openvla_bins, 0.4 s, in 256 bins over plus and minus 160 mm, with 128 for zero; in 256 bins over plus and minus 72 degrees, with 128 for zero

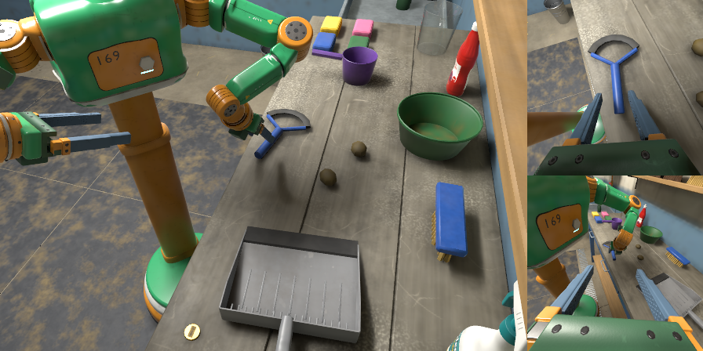R -258 -79 629, 63 -17 76, 74 43 -51, 80. L -8 -103 975, 32 19 93, 86 35 -37, 48. Camera 691, -4 -69 -72

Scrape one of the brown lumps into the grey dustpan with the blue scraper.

128 128 128 128 128 128 255 129 129 132 128 128 128 153
